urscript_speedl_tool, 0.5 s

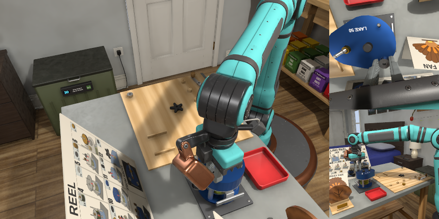R 96 518 351, 0 100 0, 43 0 -90, 23. Camera 1510, -3 66 75, 100 4 0

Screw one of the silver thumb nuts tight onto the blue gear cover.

speedl(in_tool([-0.001, 0.000, 0.000, 0.01, -0.01, 1.26]), a=5)
rq_move(225)
